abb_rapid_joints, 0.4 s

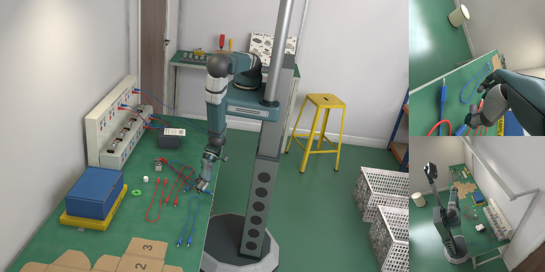R joints -74 71 124 -59 -40, 185 393 843, 43 11 -90, -25 97 0, 18, tips 16 23 106, 17 70 108, 6 43 74. Torso joints 830. Base. Camera -49 1718 1824, 15 -87 -47, -97 -21 8
MoveAbsJ [-73.7,71.0,124.3,-59.5,-39.5], vmax, fine, tool0;
g_MoveTo 18.4;
Set_thumb [16.4,23.2,106.4];
Set_index [17.1,69.7,107.7];
Set_middle [5.7,43.4,74.4];
Set_torso [830.3];
Set_base [0.0,0.0,0.0];

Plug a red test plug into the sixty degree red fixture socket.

MoveAbsJ [-70.1,65.4,127.0,-56.9,-18.9], vmax, fine, tool0;
g_MoveTo 13.8;
Set_thumb [17.4,26.9,106.4];
Set_index [17.6,66.6,107.7];
Set_middle [6.8,43.4,74.4];
